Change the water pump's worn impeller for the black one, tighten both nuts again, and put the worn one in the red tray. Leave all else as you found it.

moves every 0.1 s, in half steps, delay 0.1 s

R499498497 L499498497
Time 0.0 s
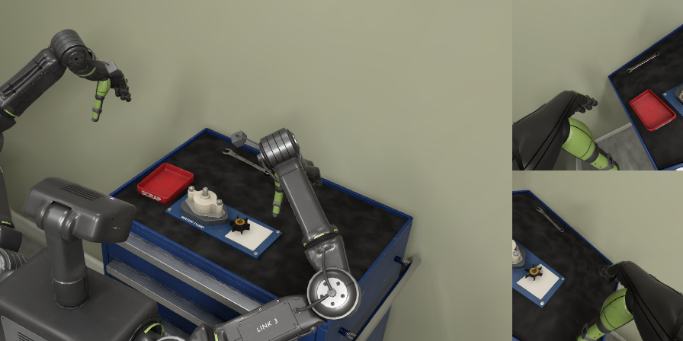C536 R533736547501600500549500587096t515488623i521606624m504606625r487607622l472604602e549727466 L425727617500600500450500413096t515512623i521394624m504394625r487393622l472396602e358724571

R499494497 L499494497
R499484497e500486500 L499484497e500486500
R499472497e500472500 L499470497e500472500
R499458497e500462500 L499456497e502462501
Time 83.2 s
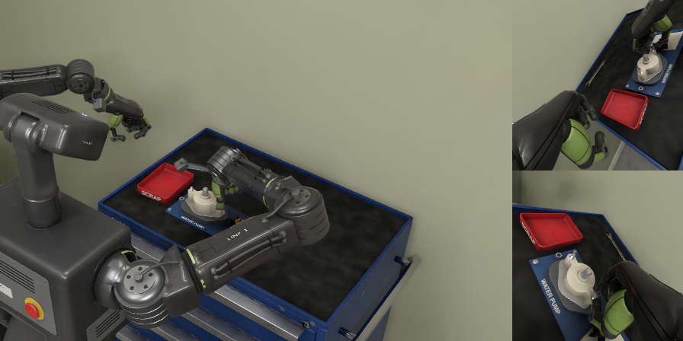C536 R495773585499600500507500600002t518535606i518558607m506545562r490542556l478542551e535708497 L435753619500600500409500459011t518471606i518435608m507456574r490460566l479461559e339711592

R501486498
R503486499
R505490503500498500500
R512492511500492500500
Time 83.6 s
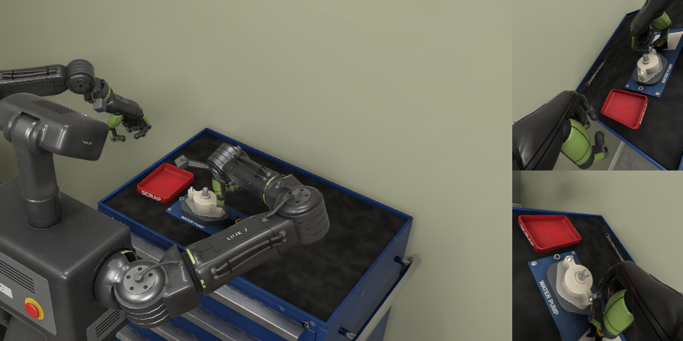C536 R495771585499600500507500600002t518535606i518558607m506545562r490542556l478542551e534707496 L435753619500600500409500459011t518471606i518435608m507456574r490460566l479461559e339711592

R521492520500486500500
R532494530500480500500t501503499r500501500
R537496537502474501500
R542498542502472501500
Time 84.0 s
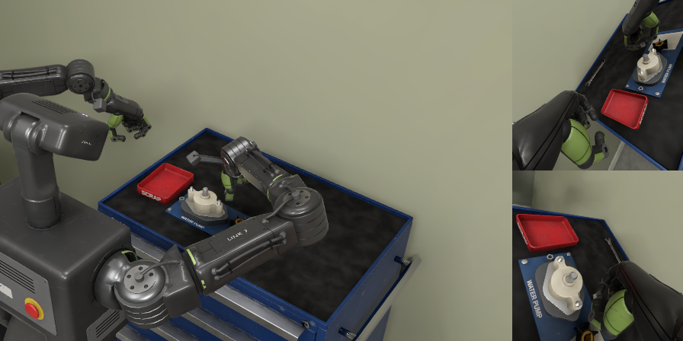C536 R500770591500600500494500600002t518535606i518558607m506545562r490543556l478542551e534709498 L435753619500600500409500459011t518471606i518435608m507456574r490460566l479461559e339711592

R542500544502474501500
R537506537500476500500
R530516529501478498500e487530534
R521532520501484498500e489530526
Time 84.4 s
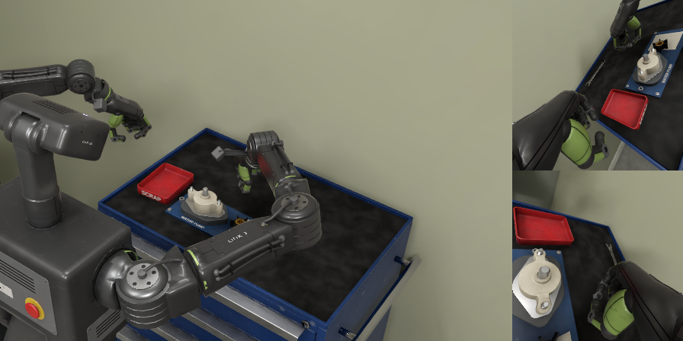C536 R509771601499600499476500597002t518534606i519558607m506545562r490543556l478542551e533716503 L435753619500600500409500459011t518471606i518435608m507456574r490460566l479461559e339711592

R514546512503492499500e494534517
R507556504502496501500e495534513
R501556498e497532505
R500546496501500498500
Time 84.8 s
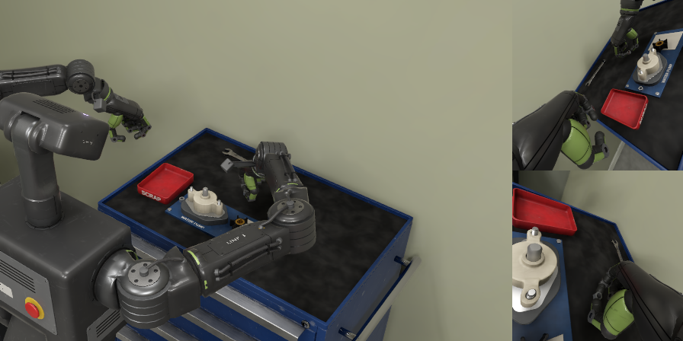C536 R512782604499600500470500595002t518534606i519558607m506545562r490543556l478542551e531723507 L435753619500600500409500459011t518471606i518435608m507456574r490460566l479461559e339711592

R500534496
R499520497
R499510497
hold
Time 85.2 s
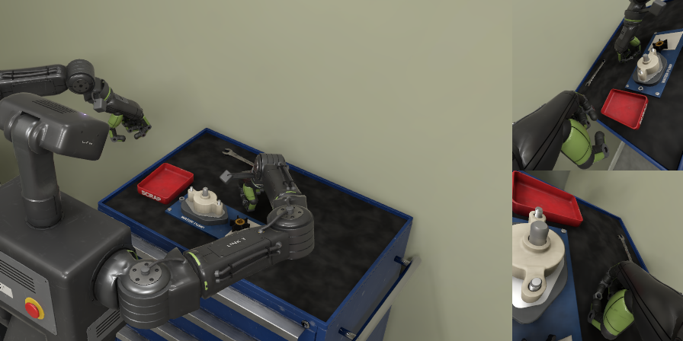C536 R511788604500600500470500595002t518534606i519557607m506545562r490543556l478542551e531727507 L435753619500600500409500459011t518471606i518435608m507456574r490460566l479461559e339711592

hold
hold
Lt500503505i499496506m499500504
Lt500513514i500484515m499497521
Lt499528518i502470517m498475542
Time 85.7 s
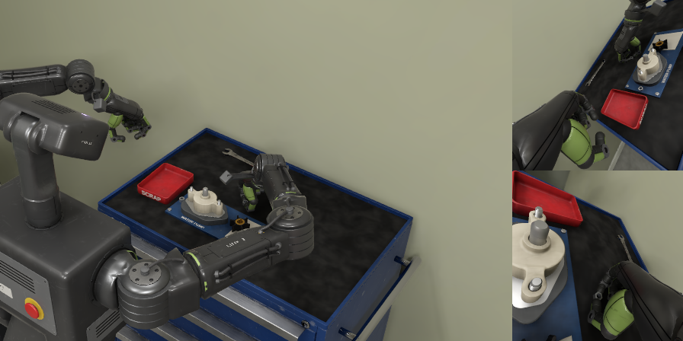C536 R511789604500600501470499595002t518534606i519557607m506545562r490543556l478542551e531728507 L435753619500600500409500459013t518473609i517432611m506457577r490460566l479461559e339711592

Lt499534512i504467510m500451545
Lt499527504i506476502m500442529
Lt498514499m502463509
Lt498507498i503497499m501480500
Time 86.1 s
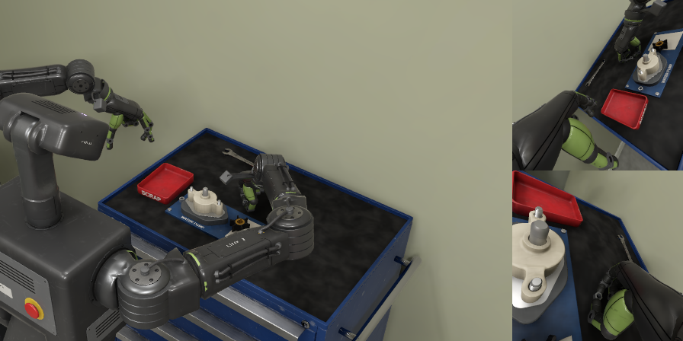C536 R511789604500600501470499595002t518534606i519557607m506545562r490543556l478542551e531728507 L435753619500600500409500459092t517508624i522396625m505406626r490460566l479461559e339711592

Lt499503499
Rt500503499i501497499 Lt500496501i501503500m500504500
Rt500501500i500499500 Lt500490501i501511500m500513500
Rt500499500i500501500 Lt500485501
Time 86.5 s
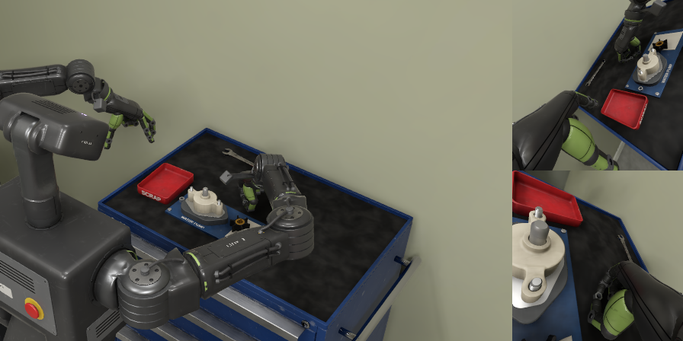C536 R512789604500600501470499595002t518534606i519558607m506545562r490543556l478542551e531728507 L435753619500600500409500459096t515510624i523400626m506398625r490460566l479461559e339711592

Rt500497500i499503500 Lt500494500i500507499m500505500
Rt500495500i499505500 Lt500495500m500503500
R500496496 Lt500496500i500501500m500503500
R500488496t500496501 Lt500497500i500502500m500502500
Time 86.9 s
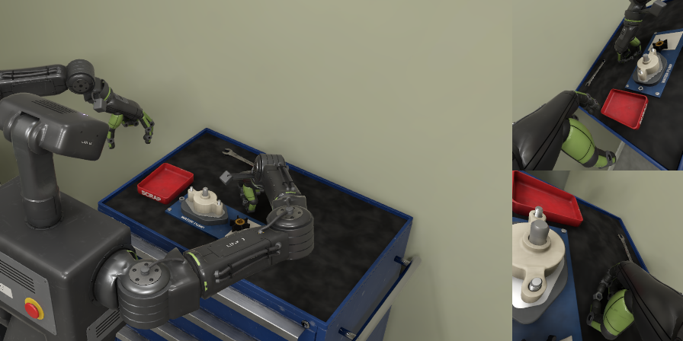C536 R511789604500600500470499595007t518531605i518560606m506545562r490543556l478542551e531728507 L435753619500600500409500459076t515499624i524408625m506408625r490460566l479461559e339711592

R501468498i500503501 Lt500495500i500502500m500502500
R501444498t500499500m500499505r500500503l500500502 Lt500501500i500501500m501500500
R503424490t500501500i500502501m500499506r500499504l501498505 L509498491500498500500t500501500
R505412482500502500500m500500506r500496505l501497505e506454485 L523500482500494500500
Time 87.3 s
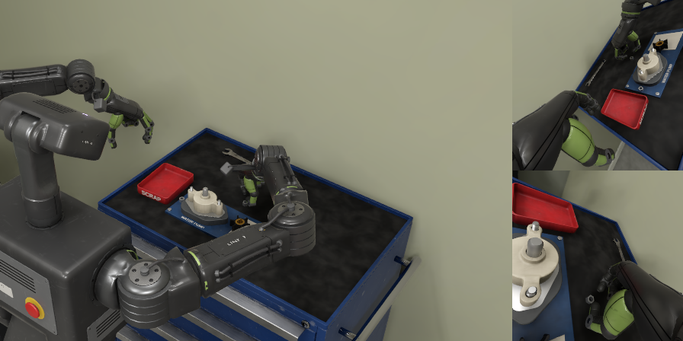C536 R512781604500600500470500595011t518528606i518564607m506545565r490543557l478542552e532725507 L435753619500600500409500459071t515495624i524410625m506410625r490460566l479461559e339711592

R512414463500508500500m500500506r500498506l501498505e514446464 L548504468502486501500
R520426438499512502500t499500500m500500505r500500504l500500503 L570506455502478501500
R533442409499518502500m500499505r500501503l500500503 L589508445500472500500
R540458388500522500500r500500502 L602512438500466500500
